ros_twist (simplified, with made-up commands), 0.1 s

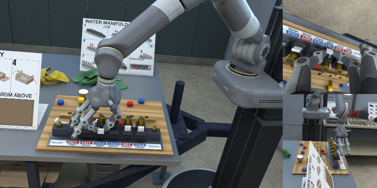R 658 170 92, 7 2 -100, 97 22 7, 17, tips 0 -22 176, 30 99 175, 0 19 177, -30 95 176. Camera 699 988 707, -18 -85 -49, -98 15 10

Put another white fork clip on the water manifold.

twist: {linear: {x: 0.000, y: -0.011, z: 0.007}, angular: {x: 0.00, y: 0.00, z: 0.00}}
gripper: {position: 0.003}
thumb: {thumb_x: 0.000, thumb_y: 0.000, thumb_z: 0.000}
index: {index_x: 0.000, index_y: 0.000, index_z: 0.000}
middle: {middle_x: 0.000, middle_y: 0.000, middle_z: 0.000}
ring: {ring_x: 0.000, ring_y: 0.000, ring_z: 0.000}
